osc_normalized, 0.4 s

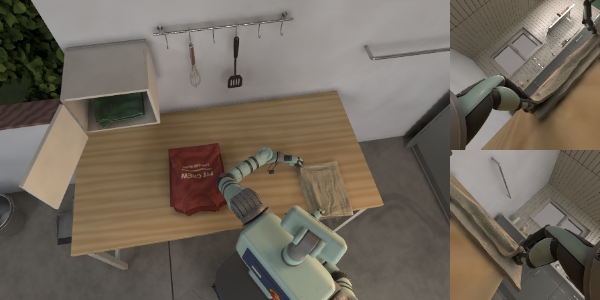R 391 53 831, 68 -15 -72, 70 -15 70, 0, tips 13 35 103, 19 45 105, 7 44 104. L 499 296 833, 49 -50 -71, -51 50 -70, 0, tips 15 -37 105, 17 -44 106, 3 -37 104. Base. Camera -251 11 2335, 29 36 -89, 78 -63 0

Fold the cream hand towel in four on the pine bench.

[-0.043, 0.018, -0.005, -0.001, -0.023, 0.002, 1.00, 0.000, 0.000, 0.000, 0.000, 0.000, 0.000, 0.000, 0.000, 0.000, -0.026, 0.016, -0.013, -0.004, -0.013, 0.000, 1.00, 0.000, 0.000, 0.000, 0.000, 0.000, 0.000, 0.000, 0.000, 0.000, 0.000, 0.000, 0.000]
